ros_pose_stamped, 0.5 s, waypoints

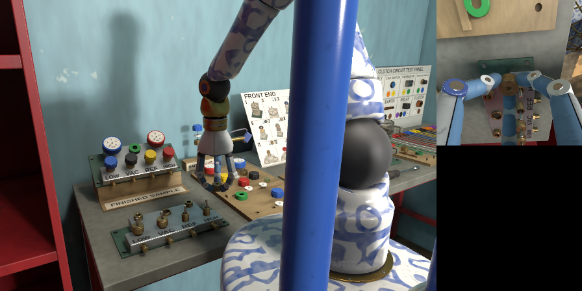R 402 102 80, 0 -1 -100, -92 39 0, 20, tips 0 -20 146, 16 9 146, -14 8 146. Base. Camera -306 328 407, 91 -30 -29, -31 -95 -1
pose: {position: {x: 0.4025, y: 0.1021, z: 0.0796}, orientation: {x: 0.552, y: -0.834, z: 0.003, w: 0.001}}
gripper: {position: 0.0205}
thumb: {thumb_x: 0.0000, thumb_y: -0.0195, thumb_z: 0.1457}
index: {index_x: 0.0164, index_y: 0.0089, index_z: 0.1460}
middle: {middle_x: -0.0142, middle_y: 0.0083, middle_z: 0.1459}
base: {forward: 0.0000, left: 0.0000, turn_left: 0.000}

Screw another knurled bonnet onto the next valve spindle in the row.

pose: {position: {x: 0.3747, y: 0.1686, z: 0.0862}, orientation: {x: 0.901, y: -0.435, z: -0.002, w: 0.004}}
gripper: {position: 0.0058}
thumb: {thumb_x: 0.0000, thumb_y: -0.0059, thumb_z: 0.1393}
index: {index_x: -0.0017, index_y: -0.0011, index_z: 0.1358}
middle: {middle_x: 0.0034, middle_y: -0.0021, middle_z: 0.1357}
base: {forward: 0.0002, left: 0.0000, turn_left: 0.000}
